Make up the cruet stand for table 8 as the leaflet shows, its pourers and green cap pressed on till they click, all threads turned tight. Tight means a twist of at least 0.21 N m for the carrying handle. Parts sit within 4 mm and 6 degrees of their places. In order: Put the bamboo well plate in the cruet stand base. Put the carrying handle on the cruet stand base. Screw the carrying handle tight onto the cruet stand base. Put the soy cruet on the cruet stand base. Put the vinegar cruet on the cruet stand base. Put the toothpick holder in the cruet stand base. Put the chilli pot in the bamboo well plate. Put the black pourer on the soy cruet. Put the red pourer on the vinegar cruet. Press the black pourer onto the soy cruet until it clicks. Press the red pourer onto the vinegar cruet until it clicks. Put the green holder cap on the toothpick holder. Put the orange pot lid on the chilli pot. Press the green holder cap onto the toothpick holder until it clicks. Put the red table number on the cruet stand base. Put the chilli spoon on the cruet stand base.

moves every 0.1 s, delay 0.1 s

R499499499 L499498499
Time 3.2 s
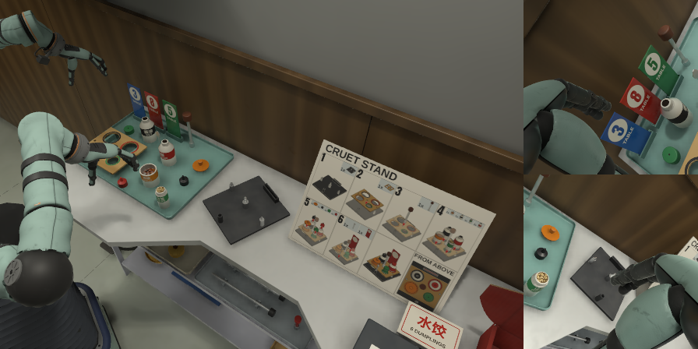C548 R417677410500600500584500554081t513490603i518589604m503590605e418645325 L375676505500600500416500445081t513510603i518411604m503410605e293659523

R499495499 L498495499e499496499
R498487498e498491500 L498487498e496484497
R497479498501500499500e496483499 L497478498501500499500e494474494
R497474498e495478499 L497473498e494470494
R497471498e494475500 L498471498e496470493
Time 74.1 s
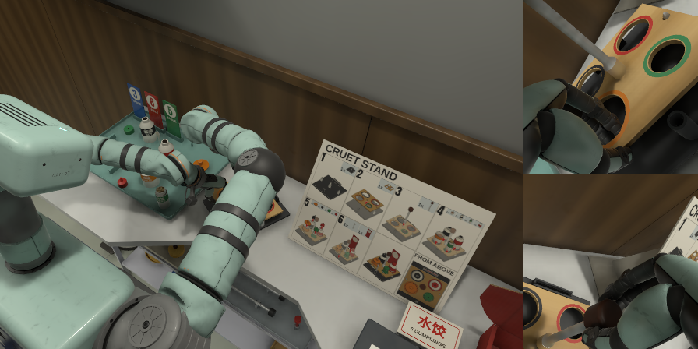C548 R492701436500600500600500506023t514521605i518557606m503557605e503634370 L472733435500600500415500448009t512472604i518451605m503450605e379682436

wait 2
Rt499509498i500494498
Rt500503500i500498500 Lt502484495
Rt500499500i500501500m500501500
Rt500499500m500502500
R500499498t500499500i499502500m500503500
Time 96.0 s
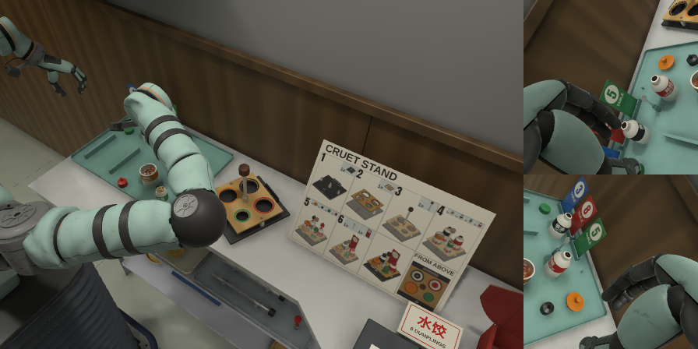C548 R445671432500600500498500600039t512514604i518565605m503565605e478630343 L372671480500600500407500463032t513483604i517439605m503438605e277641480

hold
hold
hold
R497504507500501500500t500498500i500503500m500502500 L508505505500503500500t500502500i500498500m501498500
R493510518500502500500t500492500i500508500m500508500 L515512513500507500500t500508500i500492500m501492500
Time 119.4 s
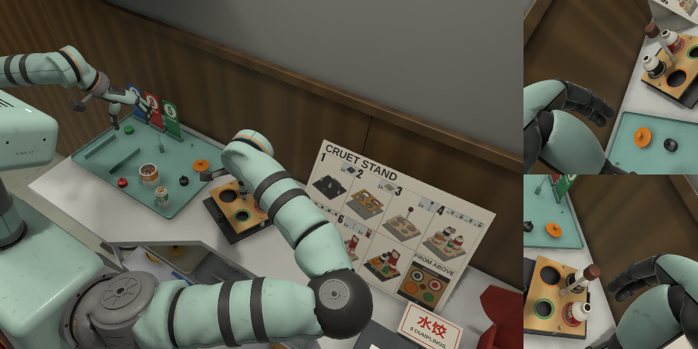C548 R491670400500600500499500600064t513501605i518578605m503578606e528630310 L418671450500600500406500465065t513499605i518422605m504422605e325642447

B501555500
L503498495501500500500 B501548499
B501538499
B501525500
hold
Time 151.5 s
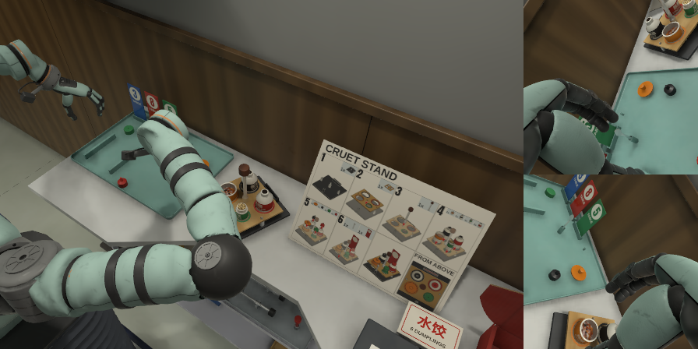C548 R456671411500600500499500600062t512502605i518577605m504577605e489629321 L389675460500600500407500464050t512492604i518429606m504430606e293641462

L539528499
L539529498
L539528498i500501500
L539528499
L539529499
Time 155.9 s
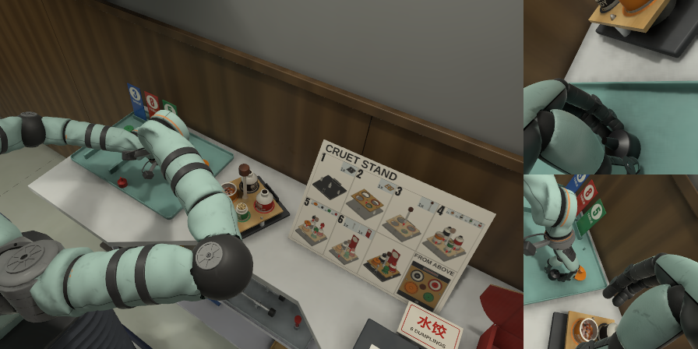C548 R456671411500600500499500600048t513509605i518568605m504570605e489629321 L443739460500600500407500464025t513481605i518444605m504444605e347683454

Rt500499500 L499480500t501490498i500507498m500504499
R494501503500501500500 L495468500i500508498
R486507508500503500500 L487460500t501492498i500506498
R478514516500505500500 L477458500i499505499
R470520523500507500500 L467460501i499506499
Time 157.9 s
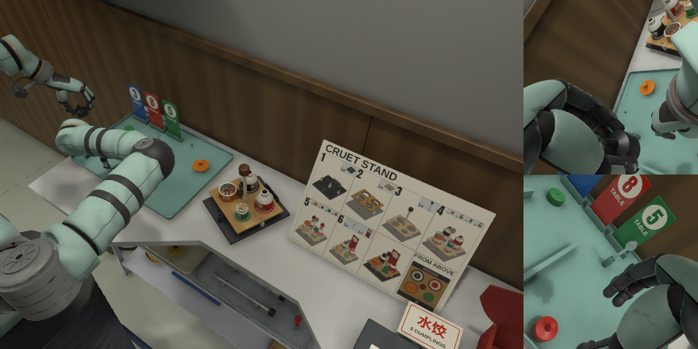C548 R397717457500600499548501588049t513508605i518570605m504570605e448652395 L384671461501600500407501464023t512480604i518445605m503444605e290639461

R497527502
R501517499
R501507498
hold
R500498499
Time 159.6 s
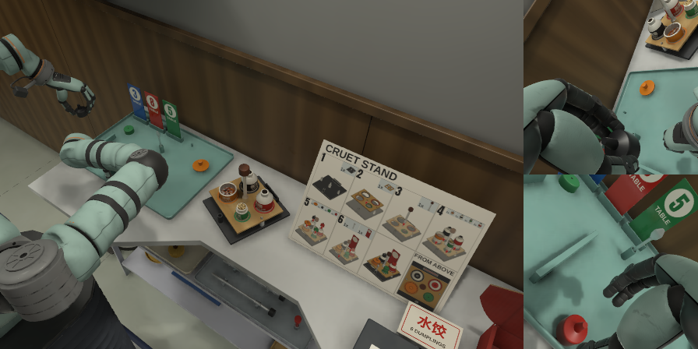C548 R395729458500600500549500587049t513508605i518570605m504570605e442661396 L385671461500600500407500464023t513480604i518445605m503444605e290639461

R499521498
R500518499
R500513499
R500507498
hold
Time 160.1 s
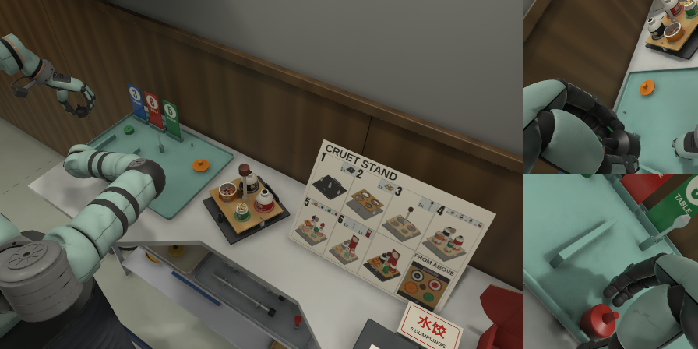C548 R394739458500600500549500587049t513508605i518570605m504570605e440668396 L385671461500600500407500464023t513480605i518444605m503444606e290639461

hold
Rt500501500i500498500m500498500
Rt500507500i500493500m500493500
Rt500512500i500488500m500488500
Rt500512500i500488500m500488500
R501499499t500501500i500499500m499500500
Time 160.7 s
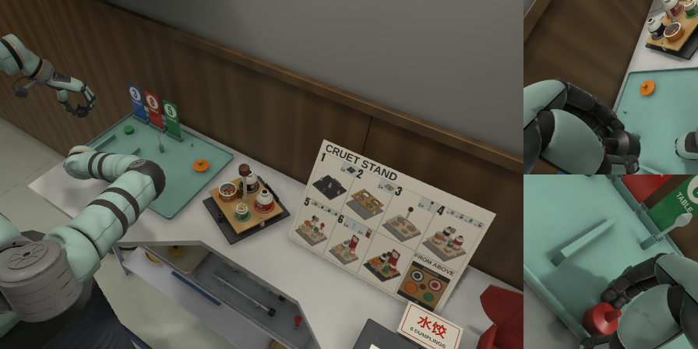C548 R394739458500600500549500587031t513516605i518559605m504559605e440668396 L385671461501600500407500464023t513480605i518444605m503444606e290639461

Rt500502499i500502500m500504500
Rt501506498i500500499m500503499
hold
Rt500509498i500495499m500496499
Rt500508499m500496500
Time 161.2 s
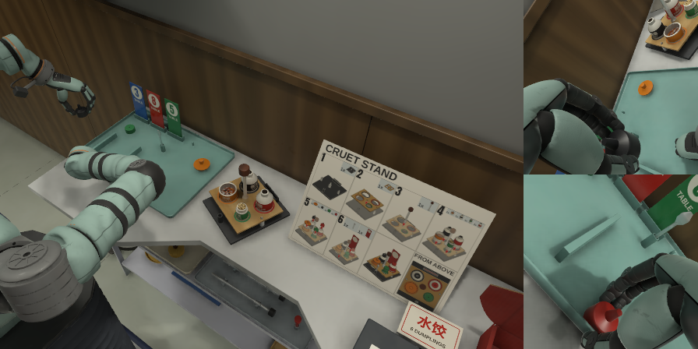C548 R395740458500600500549500587029t513519604i518559605m504561604e440669396 L385671461500600500407500464023t513480605i518444605m503444606e290639461

Rt500507499i499495499
Ri499495499m500497500
Rt501507499i499494499
Rt501508499
Ri500494499
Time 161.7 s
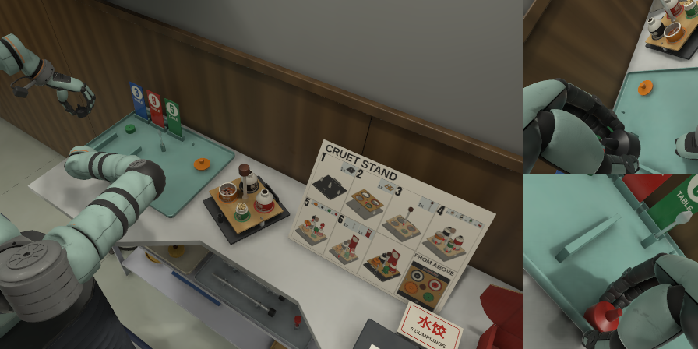C548 R395739458500600500549500587027t513519604i517558605m503559605e440669396 L385671461500600500407500464023t513480605i518444605m503444606e290639461

hold
hold
hold
hold
hold
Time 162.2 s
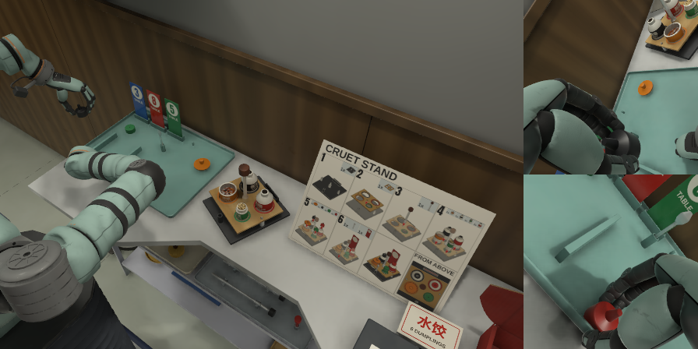C548 R395739458500600500549500587026t513519604i518558605m503559605e440669396 L385671461501600500407500464023t513480605i518444605m503444606e290639461

Rm500497499
hold
hold
hold
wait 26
R500497499
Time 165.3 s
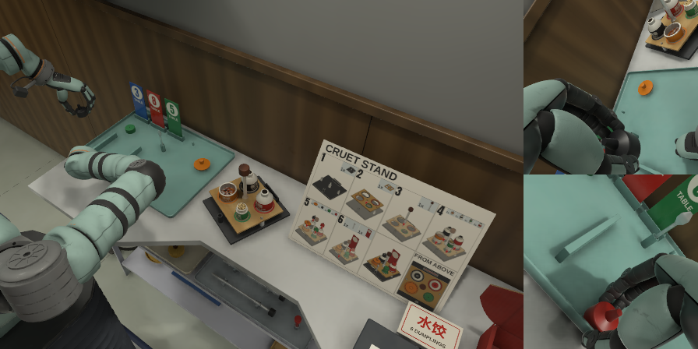C548 R395739458500600500549500587026t513519604i518558605m503558605e440669396 L385671461501600500407500464023t513480605i518444605m503444606e290639461

R500489499e501492502
R501478498e504485503
R505468495500499500500t501508498i500494499m500496499e511480500
R510462491500498500500e518476497
R518462485500496500500e528474491
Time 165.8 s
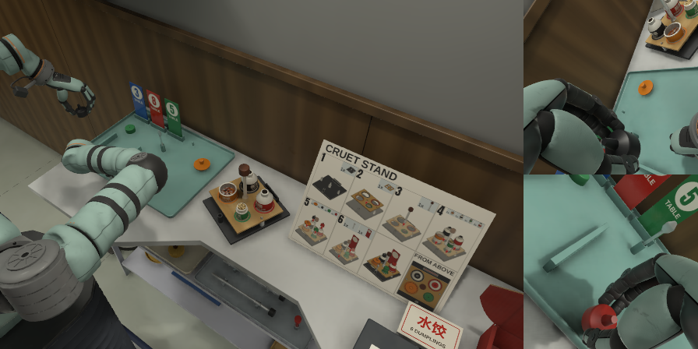C548 R395731458500600500548500588023t513521604i518557605m503557604e442663396 L385671461501600500407500464023t513480605i518444605m503444606e290639461

R527467478500494500500
R532469475499493500500 Lt500492498i499505499m500503498
R533470474499492500500
R533470474500492500500
R532470474499492500500
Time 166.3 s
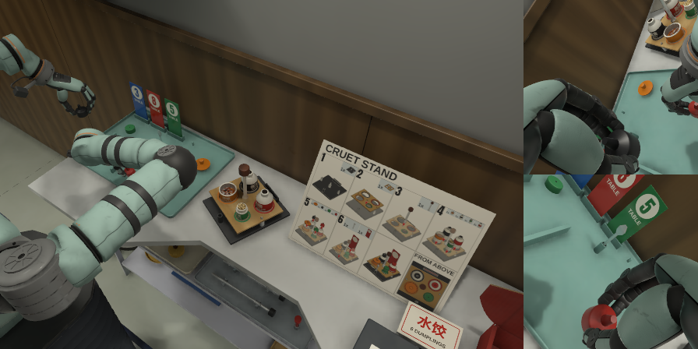C548 R410713447500600500538500593023t513521604i518556605m503557604e462649386 L385671461501600500407500464023t513480604i518444606m503444605e290639461

R532470474499492500500
R533470474499492500500
R533470474499492500500
R533470474500493500500
R533469474500493500500
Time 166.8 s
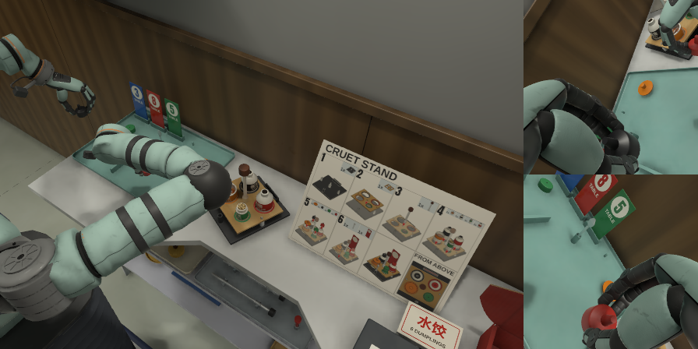C548 R427697434500600500523500597023t513521604i518556605m503557604e480639365 L385671461501600500407500464023t512480604i517444606m503444605e290639461

R533469474499492500500
R533470474499492500500
R532470475500492500500
R531471476500492500500
R530472476499493500500
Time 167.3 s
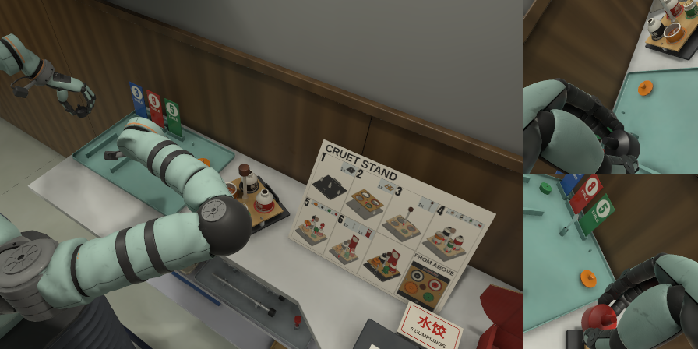C548 R447679419500600501507499600023t513521604i518556605m503557604e489630332 L385671460501600500407500464023t512480604i517444606m503444605e290639461

R525477481499495500500t499508499
R518483486500496500500
R509490492
hold
R500498500
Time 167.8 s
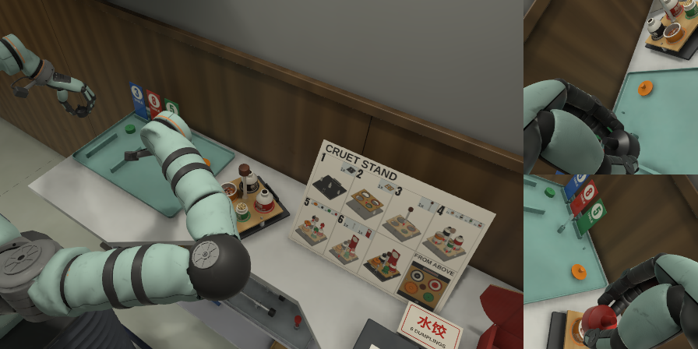C548 R457671411499600500499500600023t512521605i518556605m503557604e489628320 L385671460500600500407500464023t512480604i517444606m503444605e290639461

hold
Rt502508498
B501495500
B503483501
B506469501
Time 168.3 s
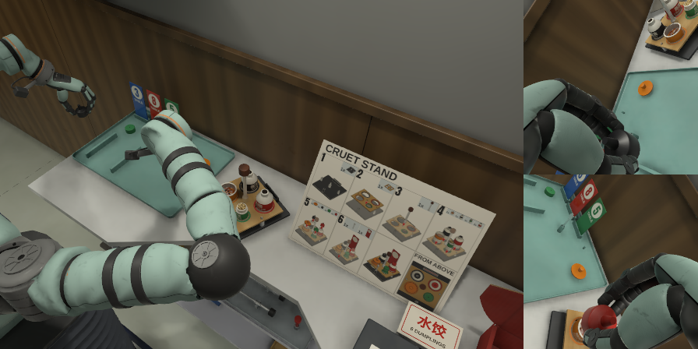C548 R457671411500600500499500600023t513521604i518556605m503557604e489628320 L385671460501600500407501464023t512480604i517444606m503444605e291639461

B508458501
B509449502
B510443502
R498498498500499500500 B511441502
B511444502
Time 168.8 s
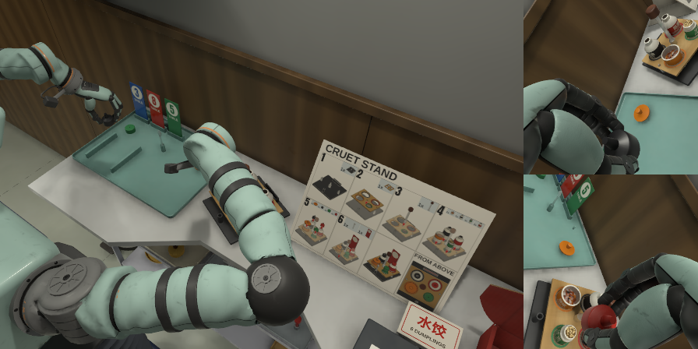C548 R481671402499600500499500600023t513521604i518556605m503557604e512628310 L408671450500600500407500464023t512480604i517444606m503444605e313639451

Lm501502500 B510449502
R497498501 B508457501
B506468501
B503481500
hold
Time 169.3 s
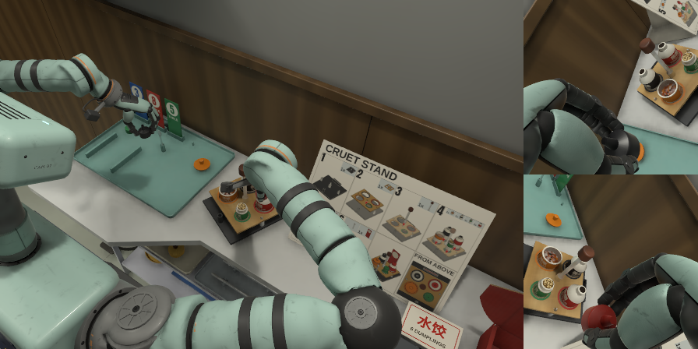C548 R505671391499600500497500600023t513521604i518556605m503557604e536628302 L432671440500600500407500463023t512480604i517444606m504444606e335639439

hold
hold
hold
hold
hold
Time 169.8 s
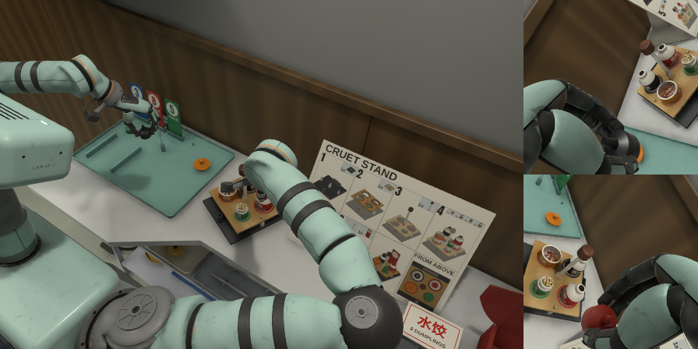C548 R504670392500600500497500600023t513521604i518556605m503557604e537628301 L431671440501600500407501463023t512480604i517444606m504444606e337639439

hold
hold
hold
hold
L510504501
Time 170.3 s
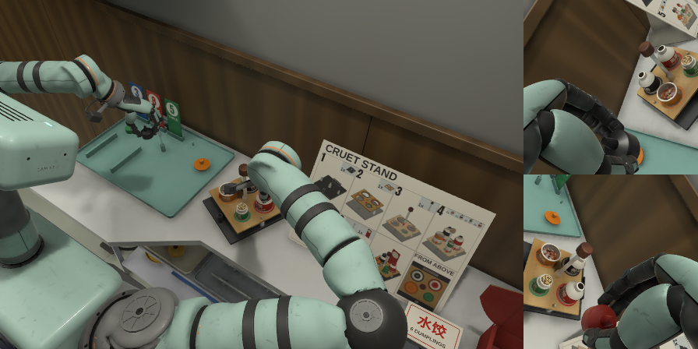C548 R505671391500600500497500600023t513521604i518556605m503557604e538628300 L432671440500600500407500463023t512480604i517444606m504444606e337639439

L524509502
L536514504
L543518506500500500500t501491498
L546520506t501490498i500506498m500503499
Rt500508498 L546520506i500507498m500504499
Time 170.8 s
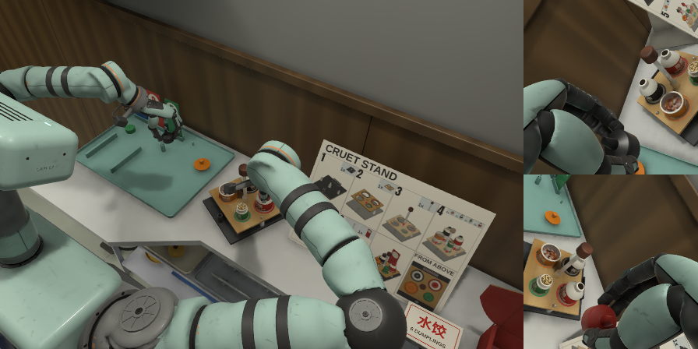C548 R505671391500600500497500600023t513521604i518556605m503557604e538628301 L447678442500600499407500463023t512480604i517444606m504444606e352645444

L546520506
L547521506
L547521506500500500500t501489498
L547521506
L547520507
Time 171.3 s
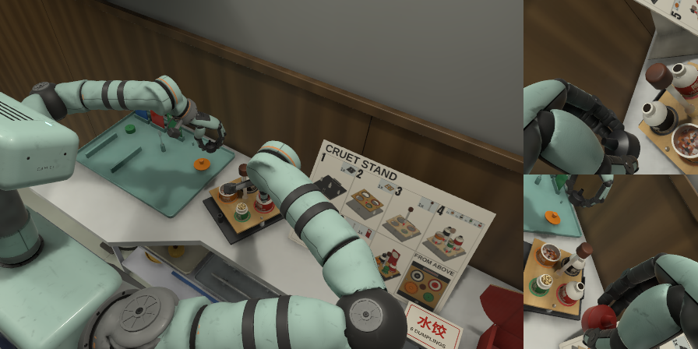C548 R505671391500600500497500600023t513521604i518556605m503557604e537628300 L473690446499600498407498463023t512480604i518445605m504444606e378654445

L545521506
L535527504
L522531503
L510529502
L502523501
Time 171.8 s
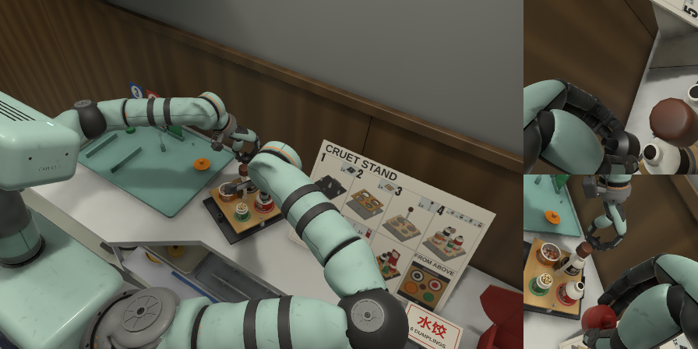C548 R505671391500600500497500600023t513521604i518556605m503557604e537628300 L494704449498600498407498463023t512480604i518445605m504444606e398663438

L498513500500500499500
L498503500
hold
hold
hold
hold
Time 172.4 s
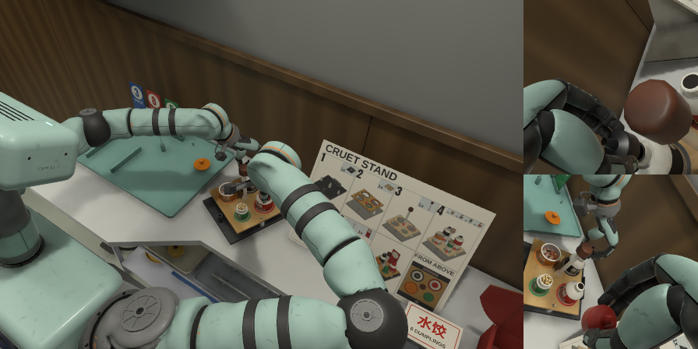C548 R505671391499600500497500600023t513521604i518556605m503557604e537628300 L495711449499600498407499463023t512480604i518445605m504444606e399666437

L497498500
L496498500
hold
Lt502490498
hold
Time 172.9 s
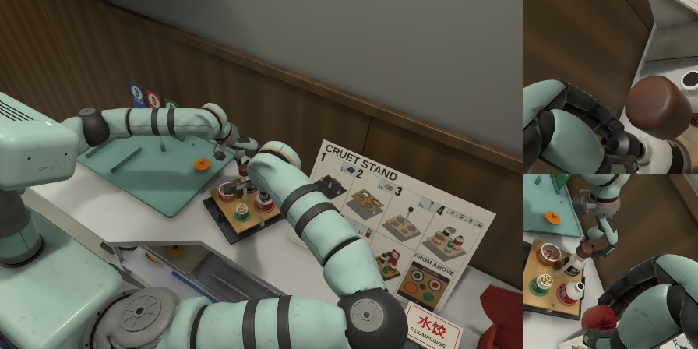C548 R505671391500600500497500600023t513521604i518556605m503557604e537628300 L494711450499600499407499463023t512480604i518445605m504444606e399666437

hold
L500502499500500501500
L501505498t501492498i500505499m499502499
L501505498501500501500
L500505499
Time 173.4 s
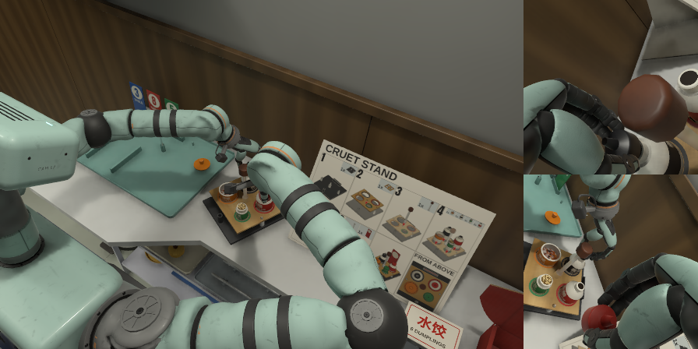C548 R505671391500600500497500600023t513521604i518556605m503557604e537628300 L495713449498600499407498463023t513480604i518444606m503444606e400667437

L499504499i499505499
L498504500
L498505500
L498506500
L499503500
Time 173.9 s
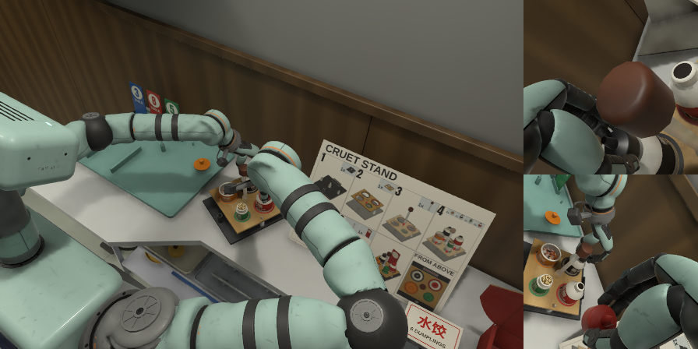C548 R505671391500600500497500600023t513521604i518556605m503557604e537628300 L495716449498600499407497463023t513480604i518444606m503444605e400669436

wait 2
Lt500494499i500505499
Lt500498500i500502500m500501500
Lt500501500i500499500m500499500
Lt500501500i500498500m500498500
Lt500501500i500497500m500497500
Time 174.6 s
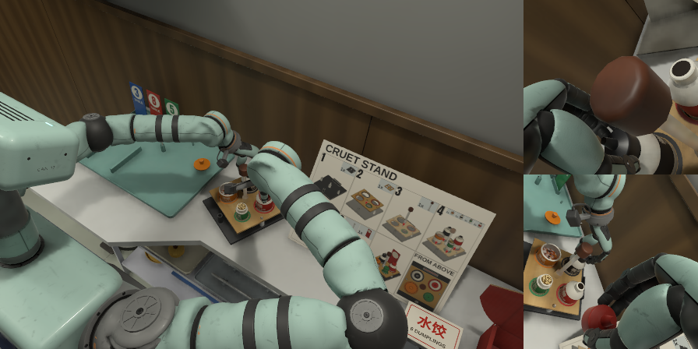C548 R505671391500600500497500600023t513521604i518556605m503557604e537628300 L495717449498600499407498463025t513481605i518444606m503444605e400669436

L498499499t500502500i500497500m500497500
Lt500506500i500493500m500493500
hold
Lt500502500m500496500
hold
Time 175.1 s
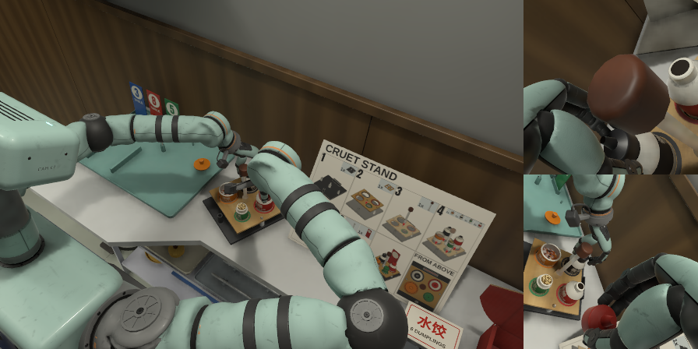C548 R505671391499600500497500600023t513521604i518556605m503557604e537628300 L495717449498600499407498463037t513486605i518437606m503437605e400669436

hold
L498494499500500499500i500501500
L497489499500500498500
L497488499m501500500
L498490498501500499500
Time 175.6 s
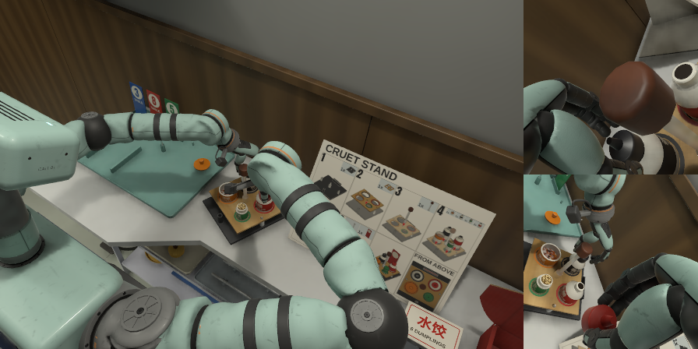C548 R505671391499600500497500600023t513521604i518556605m503557604e537628300 L495715449499600499407499463038t513486605i518436606m503435605e399669437

L498493498
hold
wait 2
Lt499495500i500508500m500505500
hold
Lt500495500i500508499m500506500
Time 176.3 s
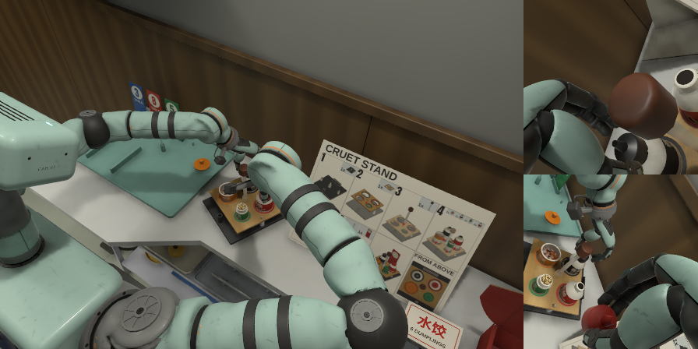C548 R505671391499600500497500600023t513521604i518556605m503557604e537628300 L495713449500600500407500463035t513485605i518438606m504437606e399668437

Lt500495500i500508499m500506500
Lt500496500i500507500m500506500
Lt500495500i500505500m500506500
Lt500495500i500504500m500506500
Lt500495500m500506500
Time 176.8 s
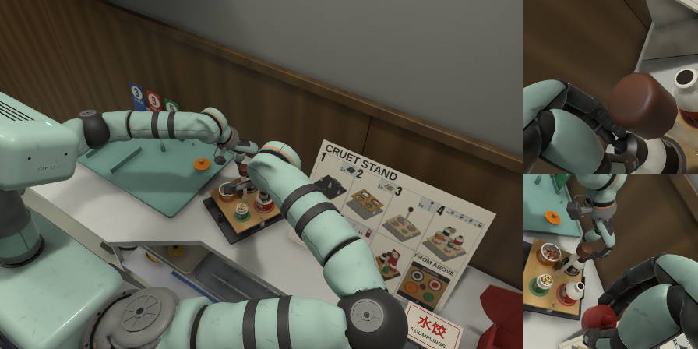C548 R505671391500600500497500600023t513521604i518556605m503557604e537628300 L495713449500600500407500463017t513478605i518450606m504446606e399668437

Lt500495500
Lt500495500
Lt500496499i500503499m500502499
Lt501491497i499506498m500504498
L499499500t500498500i500499500m499500500
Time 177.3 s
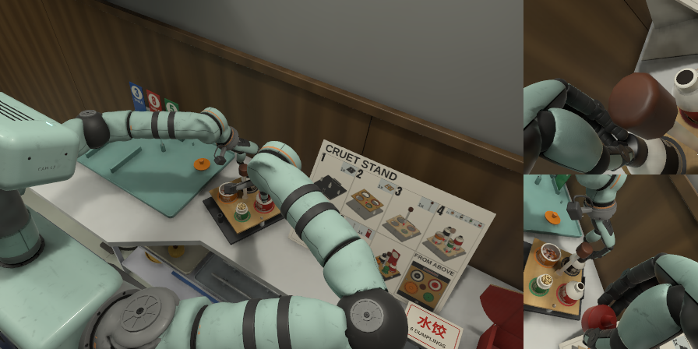C548 R505671391499600500497500600023t513521604i518556605m503557604e537628300 L495713449500600500407500463005t513471605i518453605m504452605e399668437

L499501500t500501500i500499500
L498503500500501499500t500497499i500502499m500501499
L498504500t500492497i500506498m500503499
L498506499t501491497i500506498
L498508499t501488496i500506498m500504499
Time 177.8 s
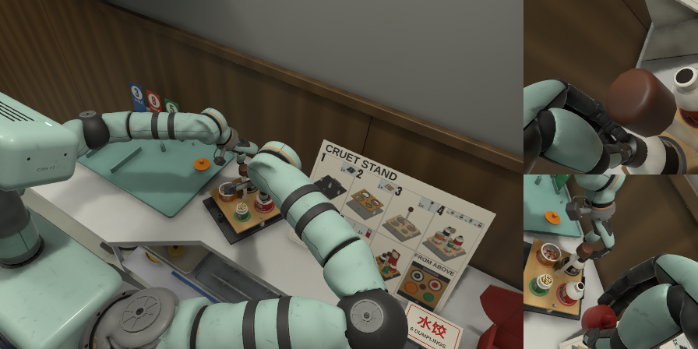C548 R505671391500600500497500600023t513521604i518556605m503557604e537628300 L495714449501600500407501464001t513468604i518455604m503453604e398668437

L498511500i499506498
L498513500
L498513500t501490496i499505498
Lt501491497i500504499m501503500
L497511501t501492497i500503499m501502500
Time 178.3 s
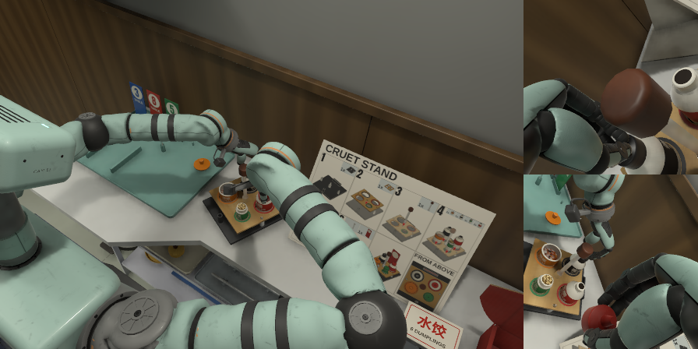C548 R505671390500600500497500600023t513521604i518556605m503557604e538628301 L495714449502600501407502464000t513468604i517457604m503454604e399669437

L497506501
Rt501509498i499495499m501498500 L497501500t500493498i499502499
L497497500t500494498i499501499
L498494500
L498491499t500495498i500502499
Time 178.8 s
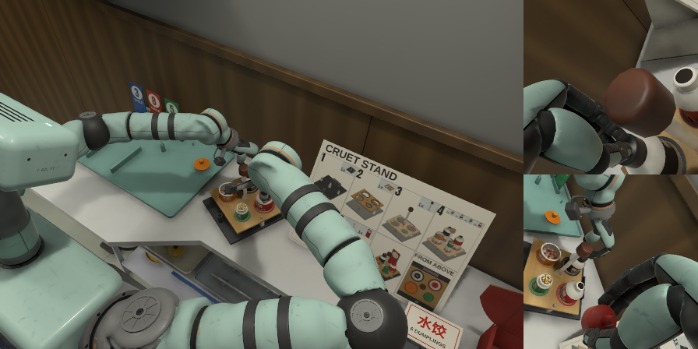C548 R505671391499600500497500600023t513521604i517556605m504557605e538628301 L495714449501600500407501464000t514468604i517457604m503453604e398669437

L498491498
Li500503499
Lt500495499m500503499
Li500503499
L499498500t500494498m500504498
